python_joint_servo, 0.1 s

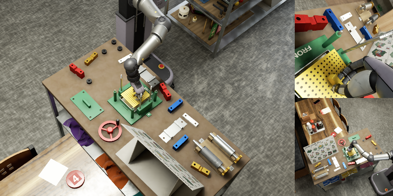R joints 97 7 -82 75 -78 78 93, 464 -503 92, -27 -7 -96, 96 2 -27, 7, tips 13 27 106, 18 47 102, 4 46 100, -10 68 102. Torso joints 765. Base. Camera 1208 -1227 1646, -37 40 -84, 67 74 6
arm.servo_j([1.699, 0.124, -1.431, 1.302, -1.367, 1.364, 1.624])
arm.gripper.move(0.007)
arm.move_thumb(0.013, 0.027, 0.106)
arm.move_index(0.018, 0.047, 0.102)
arm.move_middle(0.004, 0.046, 0.100)
arm.move_ring(-0.010, 0.068, 0.102)
torso.move(0.765)
base.move(0.000, 0.000, 0.000)

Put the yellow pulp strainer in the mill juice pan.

arm.servo_j([1.692, 0.126, -1.424, 1.301, -1.361, 1.356, 1.620])
arm.gripper.move(0.000)
arm.move_thumb(0.013, 0.042, 0.101)
arm.move_index(0.018, 0.040, 0.100)
arm.move_middle(0.004, 0.042, 0.097)
